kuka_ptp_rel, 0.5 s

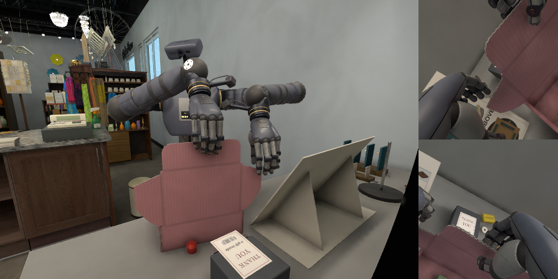R joints 85 9 -65 73 49 -87 47, 661 13 1133, 0 0 -100, 99 15 0, 16, tips 15 31 124, 21 63 125, 4 60 125, -12 60 122, -28 62 109. L joints 98 41 -97 98 66 -64 55, 621 153 1064, 0 0 -100, -99 15 0, 70, tips 15 -4 125, 21 -89 125, 4 -89 125, -12 -91 121, -27 -90 109. Torso joints 739. Base. Camera 1146 -72 1262, -96 15 -21, 16 99 0

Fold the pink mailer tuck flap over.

R: PTP_REL {A1 0.09, A2 -0.66, A3 -0.10, A4 -0.53, A5 -0.19, A6 0.01, A7 0.15}
R: GRIP(0.0)
R: SET_thumb({thumb_x -0.8, thumb_y 7.2, thumb_z 0.1})
R: SET_index({index_x 0.0, index_y -6.1, index_z 0.1})
R: SET_middle({middle_x 0.0, middle_y -7.8, middle_z 0.2})
R: SET_ring({ring_x 0.0, ring_y -6.2, ring_z 0.1})
R: SET_little({little_x -0.2, little_y -6.3, little_z 0.1})
L: PTP_REL {A1 -1.30, A2 0.06, A3 -0.34, A4 -0.10, A5 -1.33, A6 0.99, A7 0.48}
L: GRIP(69.8)
